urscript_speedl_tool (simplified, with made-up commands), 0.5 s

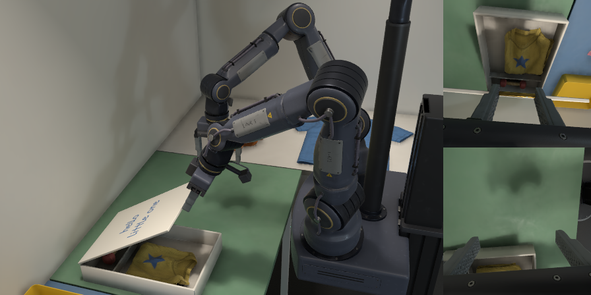R -35 753 1238, 0 100 0, 95 0 -30, 110. L -102 728 990, -43 89 14, -30 0 -95, 50. Base. Camera 984, -2 50 86, 100 3 0

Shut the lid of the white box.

right: speedl(in_tool([0.000, 0.000, 0.000, 0.00, 0.00, 0.00]), a=5)
right: rq_move(0)
left: speedl(in_tool([0.107, 0.001, 0.082, -0.01, 0.19, 0.00]), a=5)
left: rq_move(149)
set_base([0.000, 0.000, 0.000])
